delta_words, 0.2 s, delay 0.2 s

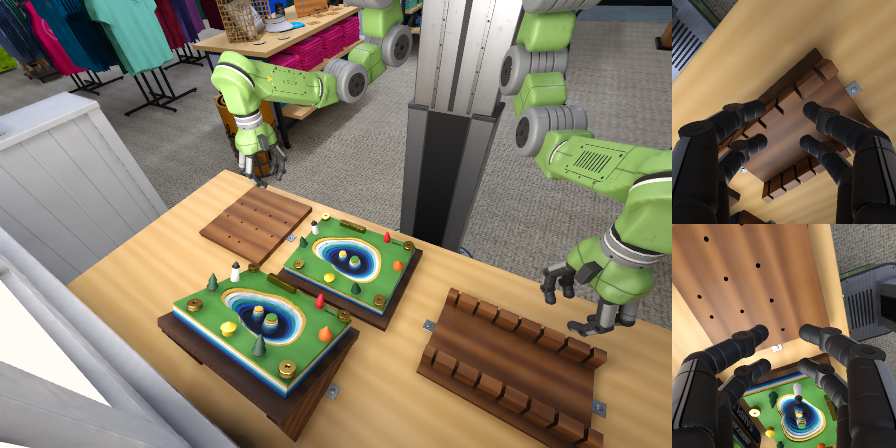R -226 459 643, 0 100 0, 77 0 63, 27, tips 19 -21 147, 18 22 146, -18 21 146, -18 -21 146. L 347 491 250, 0 100 0, 26 0 -97, 34, tips 18 25 147, 18 -25 147, -18 -24 146, -18 24 146. Base. Camera 622, -7 71 70, 100 10 0

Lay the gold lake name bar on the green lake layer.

done
